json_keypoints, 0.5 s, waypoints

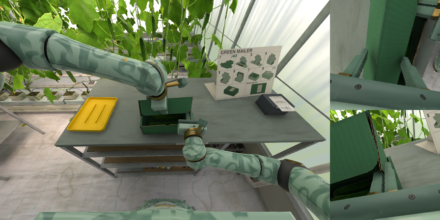R 497 -114 113, 100 -4 -5, -4 -100 -2, 2. L 488 -1 170, 41 -20 -89, -91 -1 -42, 67. Base. Head 0 49. Camera 152 0 513, 66 0 -75, 0 -100 0
{"right": {"points": [376.9, -109.8, 119.3, 497.0, -103.5, 113.1, 496.2, -125.5, 112.7]}, "left": {"points": [438.4, 22.6, 276.7, 448.6, -1.4, 151.8, 527.2, -0.4, 188.1]}, "base": [0.0, 0.0, 0.000], "head": [-0.001, 0.849]}

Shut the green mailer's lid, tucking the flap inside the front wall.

{"right": {"points": [375.5, -109.4, 119.3, 495.7, -103.6, 114.2, 494.9, -123.6, 113.7]}, "left": {"points": [432.8, 22.7, 313.4, 426.5, -1.2, 188.7, 506.7, 0.2, 212.5]}, "base": [0.0, 0.1, 0.000]}
